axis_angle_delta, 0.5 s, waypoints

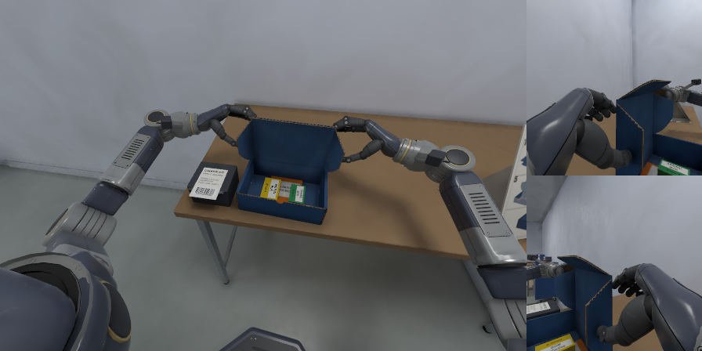R 583 -72 980, -5 87 -50, 64 41 65, 64, tips 15 7 124, 21 86 125, 4 86 125, -13 87 122, -27 89 109. L 581 179 980, -4 -86 -50, -65 40 -64, 64, tips 15 -7 125, 21 -87 126, 4 -87 126, -12 -87 122, -27 -89 109. Base. Head 13 45. Camera 113 19 1308, 68 16 -71, 23 -97 0

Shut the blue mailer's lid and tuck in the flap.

right position: -2.9 2.7 -1.1; rotation: 0.02 -1.00 0.00 13.2; gripper: 6.4; thumb: 0.0 0.0 0.0; index: 0.1 0.0 0.0; middle: 0.0 0.0 0.0; ring: 0.0 0.0 0.0; little: 0.0 0.0 0.0
left position: -2.8 -2.8 -1.0; rotation: -0.01 -1.00 0.03 13.6; gripper: 5.9; thumb: 0.1 -0.6 0.0; index: 0.0 0.3 0.0; middle: 0.0 0.2 0.0; ring: 0.0 0.0 0.0; little: 0.0 0.0 0.0
base: 0.0 0.0 0.0
head: -0.1 0.0
